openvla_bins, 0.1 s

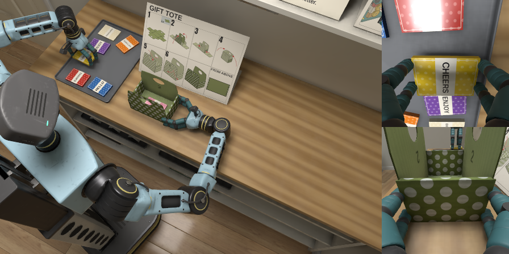R -75 -67 1239, -88 -33 33, 45 -81 38, 103, tips 18 -58 131, 19 61 131, -19 60 132, -19 -58 132. L -468 -314 1332, -1 42 91, -88 -44 19, 84, tips 19 50 131, 19 -50 131, -19 -50 131, -19 50 131. Base. Camera 1929, 1 -42 -91

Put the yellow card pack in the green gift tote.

128 128 128 128 128 128 201 128 128 128 128 128 128 128 128 128 128 128 128 128 128 127 128 128 128 157 128 128 128 128 128 128 128 128 128 128 128 128 128 128 128
